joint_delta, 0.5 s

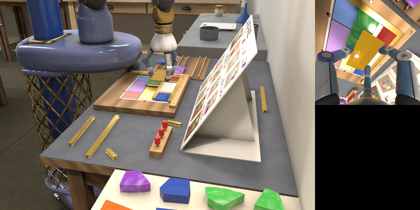R joints 19 26 -6 129 6 26 -31, 377 -143 61, 0 1 -100, 100 1 0, 64, tips 0 -44 146, 33 19 145, -33 19 146. Torso joints 585. Base. Camera 621 -1103 435, -24 86 -45, 97 26 -2

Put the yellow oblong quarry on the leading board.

R656512502485497504349484t500512497i497492499m503493499
